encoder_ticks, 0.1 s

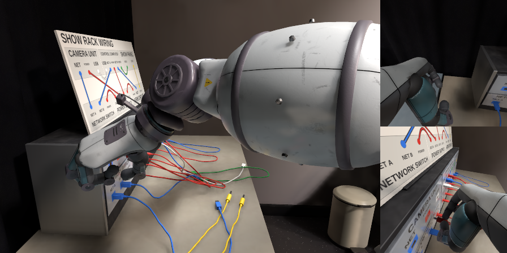R joints 121 3 -102 63 59 -101 157, 928 44 976, 45 1 -89, 1 -100 -1, 0, tips 25 44 133, 27 69 136, 9 56 79. L joints 125 60 -97 95 67 -49 80, 886 319 1040, 20 -43 -88, -91 -42 0, 21, tips 24 -29 133, 25 -87 135, 8 -54 93. Torso joints 419. Base. Camera 691 763 1275, 9 -96 -26, -100 -9 -1
3429,2081,883,2768,2717,894,3838,0,25,44,133,27,69,136,9,56,79,3466,2727,940,3127,2810,1494,2956,21,24,-29,133,25,-87,135,8,-54,93,419,0,0,2048

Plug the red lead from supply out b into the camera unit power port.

3428,2071,888,2739,2732,888,3804,0,25,48,131,28,64,132,9,56,78,3466,2727,940,3127,2810,1494,2956,21,24,-29,133,25,-87,135,8,-54,92,419,0,0,2048
